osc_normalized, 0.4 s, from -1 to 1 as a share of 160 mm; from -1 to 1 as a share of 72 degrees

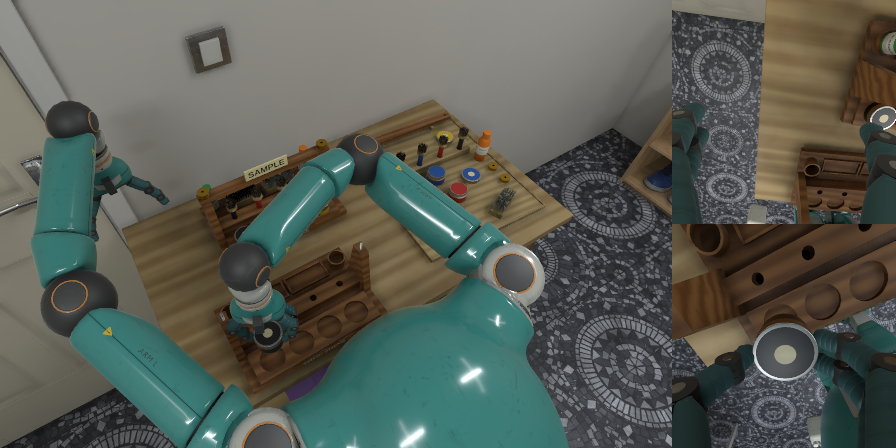R 296 126 145, 1 -1 -100, -43 -90 1, 47, tips 0 -32 145, 12 32 146, -12 31 146. L 645 239 224, 0 0 -100, 0 -100 0, 126, tips 0 75 145, 12 -74 147, -12 -74 147. Base. Camera -68 218 924, 51 -35 -79, -58 -82 -1

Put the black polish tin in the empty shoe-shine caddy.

[0.004, 0.062, -0.333, 0.001, -0.005, 0.010, 0.50, 0.000, 0.000, 0.000, 0.000, 0.000, 0.000, 0.000, 0.000, 0.000, 0.000, 0.000, 0.000, 0.000, 0.000, 0.000, -1.00, 0.000, 0.000, 0.000, 0.000, 0.000, 0.000, 0.000, 0.000, 0.000, 0.000, 0.000, 0.000]
